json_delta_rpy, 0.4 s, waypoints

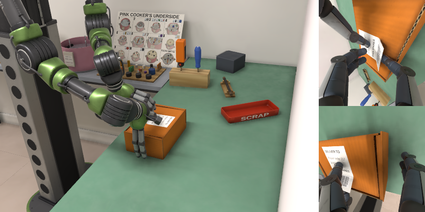R 552 -107 64, 4 38 -93, 9 -92 -37, 126, tips 0 -78 144, 12 74 147, -12 74 147. L 501 -31 112, 67 33 -67, -70 -1 -71, 28, tips 0 25 145, 12 -20 146, -12 -20 146. Base. Camera 1090 -875 696, -47 74 -48, 86 51 -5

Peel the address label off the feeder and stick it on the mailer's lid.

{"right": {"position": {"x": -0.1, "y": -0.3, "z": -5.1}, "rotation": {"roll": -1.7, "pitch": 0.1, "yaw": -0.5}, "grip": 0.95, "thumb": {"thumb_x": 0.0, "thumb_y": 14.6, "thumb_z": 5.5}, "index": {"index_x": 0.0, "index_y": -0.1, "index_z": 0.1}, "middle": {"middle_x": 0.0, "middle_y": -0.1, "middle_z": 0.1}}, "left": {"position": {"x": -14.2, "y": -0.1, "z": 2.1}, "rotation": {"roll": 0.2, "pitch": 0.4, "yaw": 0.0}, "thumb": {"thumb_x": 0.0, "thumb_y": 0.3, "thumb_z": -0.5}, "index": {"index_x": 0.0, "index_y": -0.3, "index_z": 0.0}, "middle": {"middle_x": 0.0, "middle_y": -0.3, "middle_z": 0.0}}}
